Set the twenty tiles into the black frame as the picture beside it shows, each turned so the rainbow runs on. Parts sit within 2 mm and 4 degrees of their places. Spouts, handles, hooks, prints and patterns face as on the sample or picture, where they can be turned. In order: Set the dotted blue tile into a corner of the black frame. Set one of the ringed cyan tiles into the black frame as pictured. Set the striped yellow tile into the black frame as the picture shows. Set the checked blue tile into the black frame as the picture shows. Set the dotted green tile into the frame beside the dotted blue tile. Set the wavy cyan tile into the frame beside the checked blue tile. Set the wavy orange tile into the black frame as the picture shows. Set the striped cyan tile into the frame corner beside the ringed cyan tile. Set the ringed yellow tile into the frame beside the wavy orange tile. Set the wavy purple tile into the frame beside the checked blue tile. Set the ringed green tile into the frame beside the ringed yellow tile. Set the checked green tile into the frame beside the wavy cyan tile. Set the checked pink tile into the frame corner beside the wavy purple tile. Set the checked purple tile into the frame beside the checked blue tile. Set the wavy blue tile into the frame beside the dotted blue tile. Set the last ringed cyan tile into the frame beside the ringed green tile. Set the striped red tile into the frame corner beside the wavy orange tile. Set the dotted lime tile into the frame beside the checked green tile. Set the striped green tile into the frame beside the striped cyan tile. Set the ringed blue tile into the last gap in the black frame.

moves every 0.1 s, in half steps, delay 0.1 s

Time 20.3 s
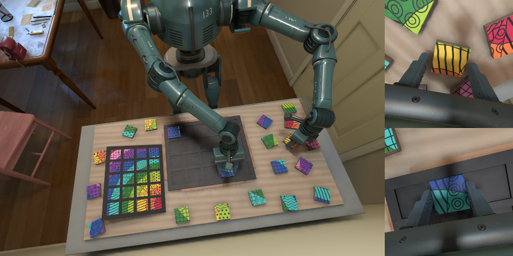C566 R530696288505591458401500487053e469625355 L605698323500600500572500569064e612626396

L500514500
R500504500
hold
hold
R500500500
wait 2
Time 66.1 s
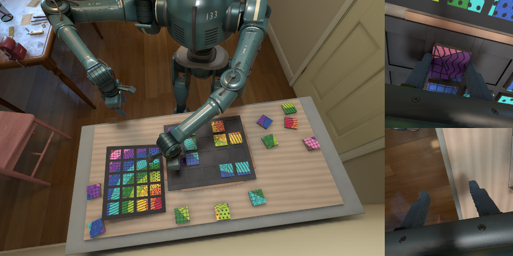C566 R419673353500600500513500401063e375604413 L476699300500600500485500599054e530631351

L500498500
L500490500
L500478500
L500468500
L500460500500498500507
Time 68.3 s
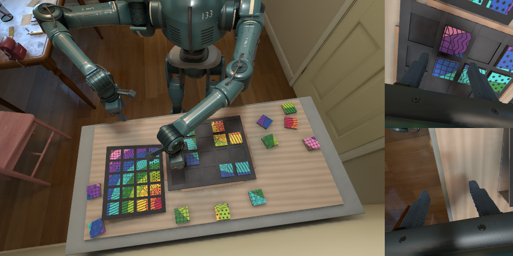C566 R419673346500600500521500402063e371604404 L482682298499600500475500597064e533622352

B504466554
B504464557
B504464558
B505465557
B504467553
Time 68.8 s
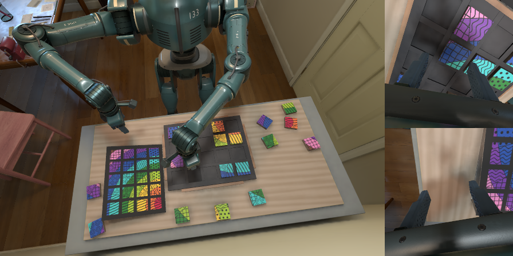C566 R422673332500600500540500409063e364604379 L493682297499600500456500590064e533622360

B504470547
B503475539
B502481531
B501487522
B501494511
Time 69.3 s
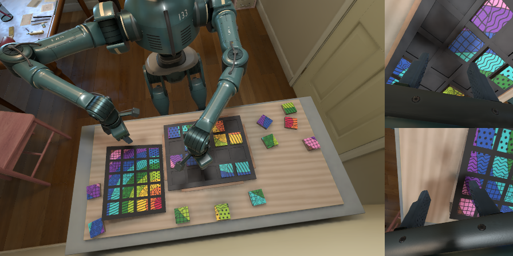C566 R426673321500600500554500416063e362604357 L501682298500600500444500583064e531622366

hold
hold
hold
hold
hold
hold
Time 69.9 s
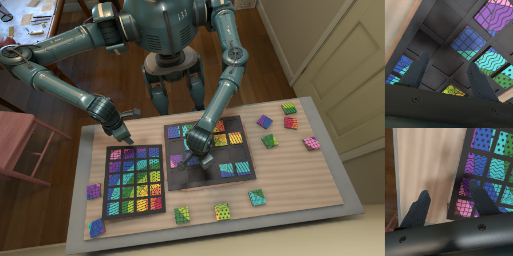C566 R427673320500600500554500416063e362604355 L502682298500600500443500582064e531622367

L504500501
L511500504
L532500511500502500500
L553500517500506500500
L580500526500508500500
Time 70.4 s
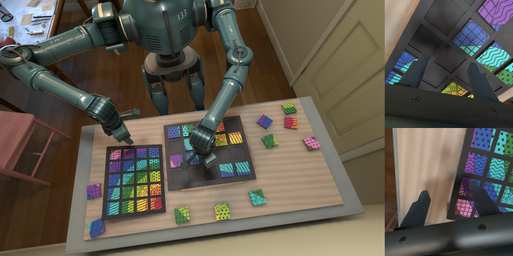C566 R427673320500600500555500416063e362604355 L506682299500600500444500583064e535622367

L601502533502508501500
L614502538502508501500
L618500539502508501500
L620502540500508500500
L620506540500508500500
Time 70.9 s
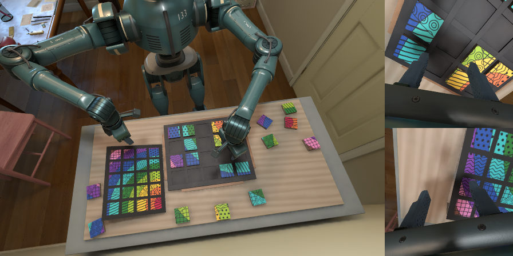C566 R427673320500600500555500416063e362604355 L534682308499600500450500587064e559621376

L620514540503508499500
L618522539503508499500
L618536539502508501500
L614544538500508500500
L599546533500508500500
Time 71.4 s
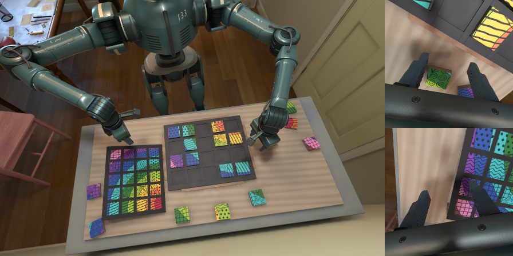C566 R427673320500600500555500416063e362604355 L565688319499600500457500590064e578623390

L582540527500508500500
L555530517
L533520509501502498500
L513512505
L504506501
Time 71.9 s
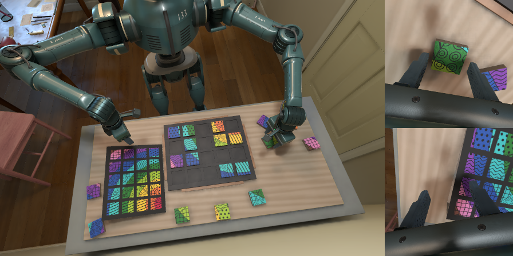C566 R427673320500600500555500416063e362604355 L581696324500600500461500592064e584627398

hold
hold
L496506499
L496514499500502500500
L496520499
L500520500500500500485
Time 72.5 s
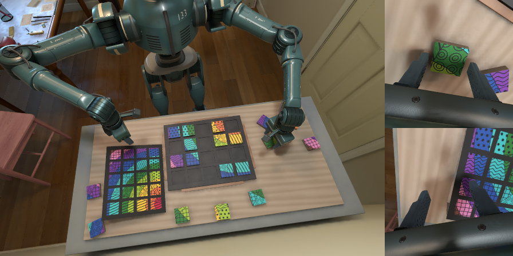C566 R427673320500600500555500416063e362604355 L581698324500600500461500592064e583628397

L500514500
hold
hold
hold
R503500497501504498500 L500490500
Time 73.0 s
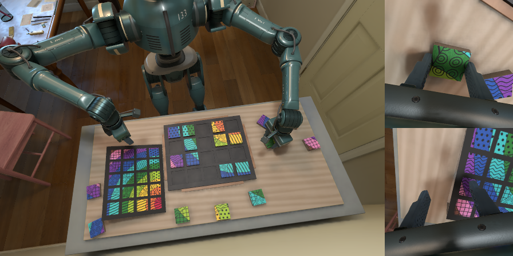C566 R427673320500600500555500416063e362604355 L581700324500600500461500592054e583629397

R508502490501510496500 L500478500
R519506475505522493500 L496466499500498500500
R532510458507538487500 L492462497500492500500
R548514436507552481500 L477458492500480500500
R561516418506562477500 L460460488499466502500
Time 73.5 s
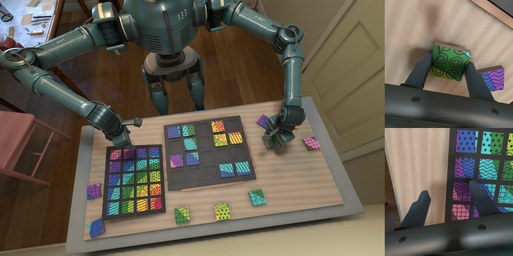C566 R432675314507600503536500407063e365605352 L580693324500600500458500591054e583627397

R569518408503568473500e551514463 L437472480499454502500
R572520403499570472500e552514465 L424486475500444500500e473486467
R575520401497570473500 L413496471500440500500
R573520401492570474500 L411498471498440499500
R576520399490570475500 L409500470497438501500
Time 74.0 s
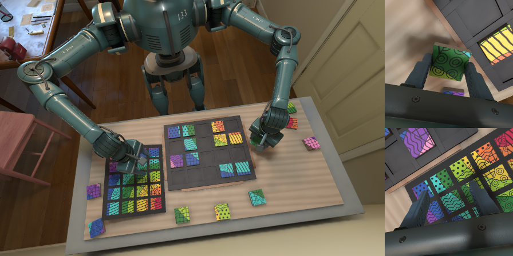C566 R450679289530595493476501403063e378609343 L561688318500600500422500563054e578623391

R576520399485570476500 L409500470497438501500
R576520399483570477500 L409500470497438501500
R573520401479570480500e595502478 L410502473498440499500
R571524402478570484500e615506481 L418504473500442500500
R572524403476570485500e623530488 L430508477499446502500
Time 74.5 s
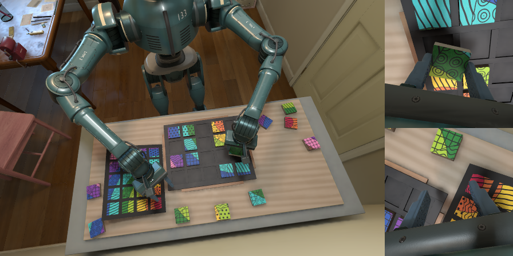C566 R469685264534586461424500435063e397613336 L537689310500600500401500513054e566624380

R564530414475564487500e616560494 L451518483497458501500
R552532429475556491500 L468526489497472501500
R536528453482542496500 L485526495500486500500
R523518472488526498500 L494520498500494500500
R509510486492512499500 L500512500
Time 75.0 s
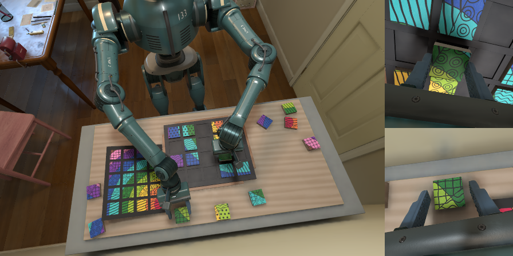C566 R483693246515575435402500478063e427625336 L528694307500600500401500485054e557627375

hold
hold
R500500500500500500500 L500500500
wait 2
R500508500 L497506501
R500514500500502500500 L497512503500498500500
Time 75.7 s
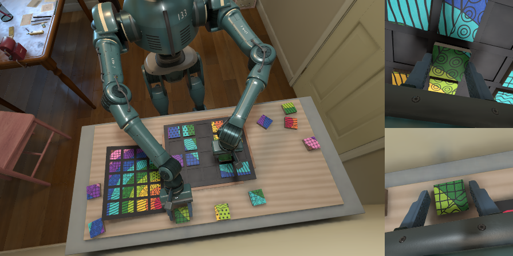C566 R483694245513573433402500481063e431628337 L528695307500600500401500485054e556627375

R502518501 L497512503
R500518500 L499506502
R500514500 L500504500
R500508500 L500506500
L500508500
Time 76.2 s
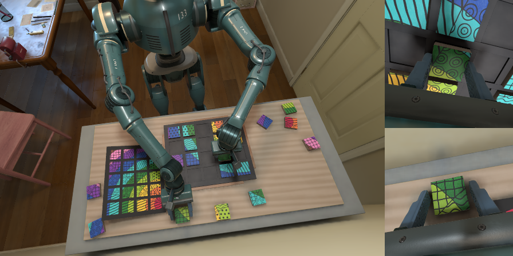C566 R483698245512573433402500482063e433631338 L527697307500600500401500484054e556628375

L500510500
hold
L500504500
hold
hold
L500500500
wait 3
R500500500500500500485 L500500500500500500510
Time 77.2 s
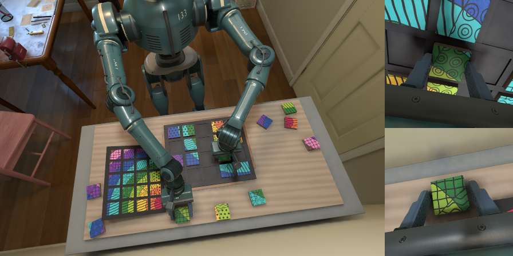C566 R483698245512573433402500482063e433632338 L527698307500600500401500484054e556629375

L500500500500500500503
hold
hold
R500496500 L500498500
R500486500 L500490500
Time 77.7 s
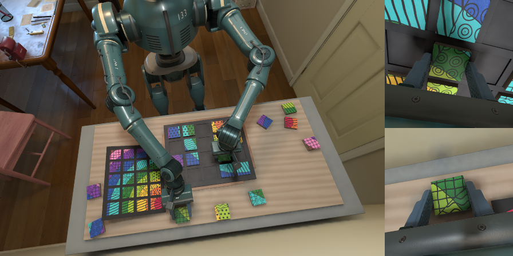C566 R483698245512573433402500482053e433632338 L527698307500600500401500484057e556629375

R500474500 L504478499
R501464504 L513470500496500499500
R505462517 L528470504494498500507
R510464533e467456491 L552478508490498499500
R517470555500502500500e469456491 L579486511488496498500
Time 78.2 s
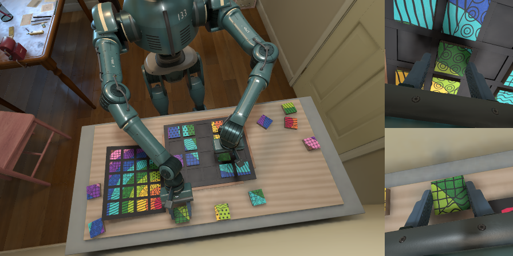C566 R484691247513573433402500482053e430625336 L530693307500600498401500483058e560626376

R526480577e474454495 L602496512484496497500
R532492596502502501500e480466497 L616500515484496498500
R535498606502502501500e484480498 L622500515482496498500
R537500611500502500500e497480501 L624500516482496498500
R537500611500502500500 L624500516482496496500
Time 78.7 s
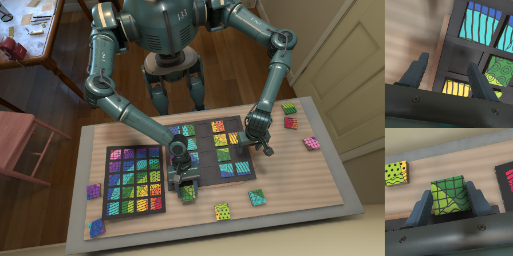C566 R491687267511573433401500483053e423616335 L556691311503599483402500480064e577625390

R537502611500502500500 L624500516482496496500
R537502611 L622502513482496496500
R536502610500502500500 L622500513482496496500
R536500608e543492511 L622500513482496496500
R536502604502502501500e546488514 L624500514482496496500
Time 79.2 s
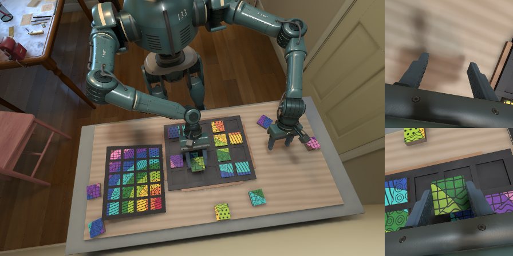C566 R500687296511573432401500485053e427612337 L589691315508594468403500476064e589626406

R533504594502502501500 L622502513482496496500
R526508577 L614506513482496496500
R517518553500502500500 L598510511485496495500
R510522531 L575514509487496495500
R504522514 L549516505491496497500
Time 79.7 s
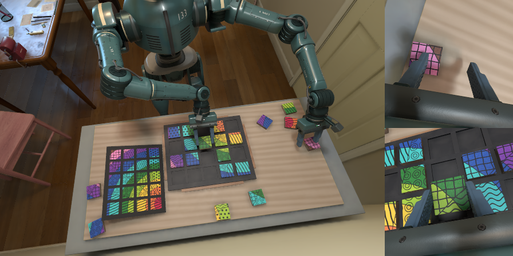C566 R507689318509573432401500486053e438612340 L619692319513588454404500473064e593630415

R501518504 L527516503494498498500
L509510499
R501504498
hold
L500500500
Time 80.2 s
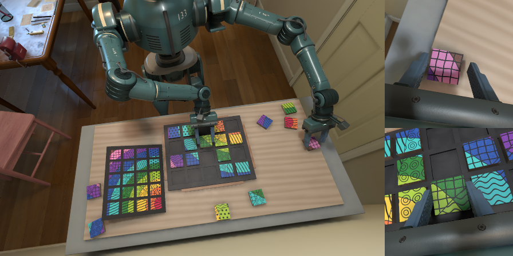C566 R508692320509573432401500487053e440614340 L626695320515586451404500471064e593632415

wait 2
R500508500 L502508501
R501516503 L504514501
R501516503 L504518501
R500512500 L502518501
R498510499 L500514500
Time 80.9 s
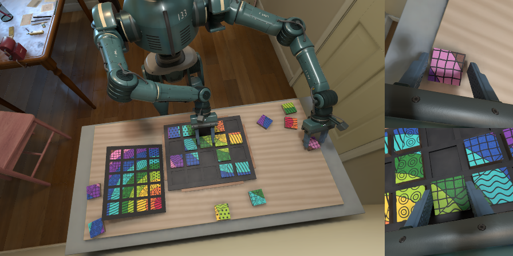C566 R508695320509573432401500487053e441616340 L627698320515586451404500471064e593633415

R500510500 L500508500
hold
hold
hold
R500500500
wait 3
